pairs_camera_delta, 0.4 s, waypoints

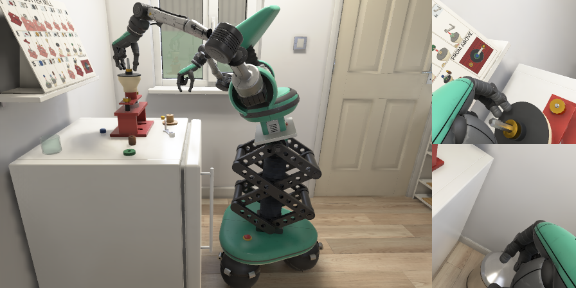R -162 -286 1512, -2 98 20, -100 -1 -4, 17, tips 15 24 124, 15 70 125, 7 43 74, -10 41 66, -21 39 60. L -342 -301 1123, -4 94 33, 89 19 -42, 46, tips 15 -16 124, 24 -77 125, 6 -77 125, -10 -41 60, -21 -39 54. Base. Camera 1219, 2 -94 -35

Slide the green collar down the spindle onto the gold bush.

R: position x=+0 y=+0 z=+0 grip=-1 thumb thumb_x=+0 thumb_y=+0 thumb_z=+0 index index_x=-1 index_y=+0 index_z=+0 middle middle_x=+0 middle_y=+0 middle_z=+0 ring ring_x=+0 ring_y=+0 ring_z=+0 little little_x=+0 little_y=+0 little_z=+0 | L: position x=-22 y=+3 z=-32 rotation rx=+0.0 ry=+0.0 rz=+0.1 grip=+10 thumb thumb_x=+0 thumb_y=+5 thumb_z=+0 index index_x=+0 index_y=-5 index_z=+0 middle middle_x=+0 middle_y=-5 middle_z=+0 ring ring_x=+0 ring_y=+1 ring_z=+6 little little_x=+1 little_y=+0 little_z=+4 | base forward=+0 left=+0 turn_left=+0.0
